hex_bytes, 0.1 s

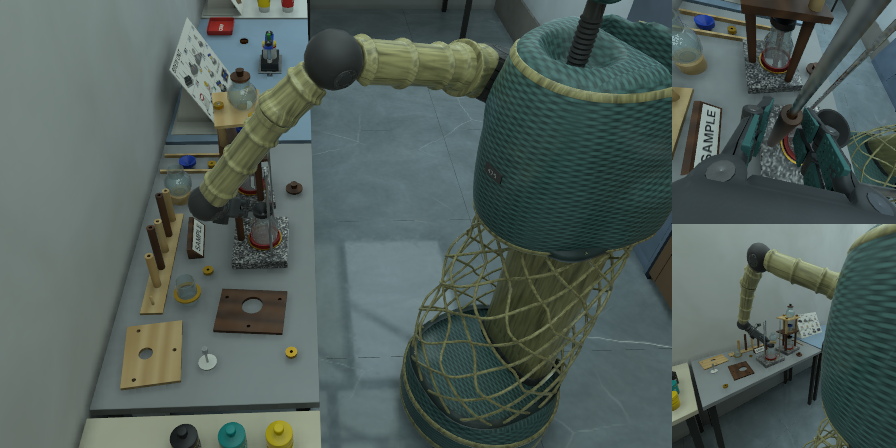R -254 1071 1186, 16 69 71, 98 0 -21, 38. Base. Camera 1972, 2 69 72, 100 -2 0

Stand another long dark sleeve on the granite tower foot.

8117F974C800800800AA2800800800
